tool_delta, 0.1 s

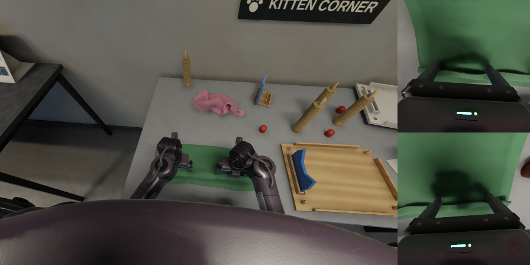R 142 703 223, -1 100 0, 100 1 -10, 110. L -97 704 244, 0 100 0, 100 0 -9, 110. Base. Camera 728, 0 85 52, 100 0 0

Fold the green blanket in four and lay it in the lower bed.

R493500500 L494500500 B500500500
